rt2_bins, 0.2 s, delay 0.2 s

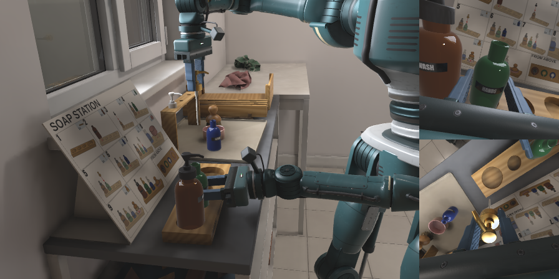R 449 -288 1106, 0 0 -100, 77 64 0, 31. L 521 -99 906, 86 -50 -12, -50 -87 1, 52. Base. Camera 749 650 1315, -31 -88 -35, -94 35 -5

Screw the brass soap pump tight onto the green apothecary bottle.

0 144 170 127 128 128 128 255 128 128 128 128 128 128 156 128 128 128
